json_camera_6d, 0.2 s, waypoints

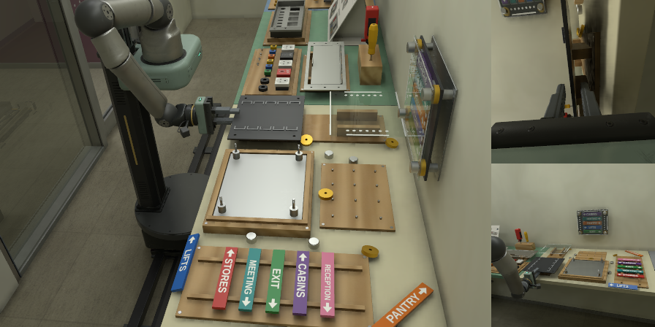R -29 -146 1483, 99 3 -15, 7 81 59, 23. Base. Camera 786, -7 -81 -59
{"arm": {"position": [-0.029, -0.146, 1.483], "rotation": [-0.141, 0.593, -0.793, 0.070, 0.805, 0.589], "gripper": 0.023}, "base": [0.000, 0.000, 0.000]}

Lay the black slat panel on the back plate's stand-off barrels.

{"arm": {"position": [-0.029, -0.147, 1.483], "rotation": [-0.143, 0.593, -0.792, 0.071, 0.805, 0.589], "gripper": 0.021}, "base": [0.000, 0.000, 0.000]}
